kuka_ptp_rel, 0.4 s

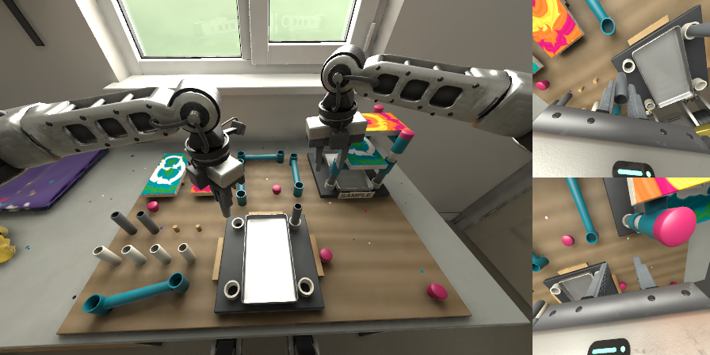R joints 94 37 -88 98 -89 101 -117, 451 -171 173, -1 -13 -99, -3 -99 13, 42. L joints 87 32 -83 115 -90 96 -141, 370 83 151, 0 0 -100, -69 -72 0, 21. Torso joints 366. Base. Head -2 45. Camera 121 -3 462, 71 -3 -71, -4 -100 0

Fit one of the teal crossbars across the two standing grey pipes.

R: PTP_REL {A1 -2.31, A2 -17.43, A3 -3.18, A4 -27.52, A5 -5.00, A6 -1.98, A7 -10.13}
L: PTP_REL {A1 -2.19, A2 -3.67, A3 -2.29, A4 -1.86, A5 -3.26, A6 -1.79, A7 0.01}
L: GRIP(10.5)
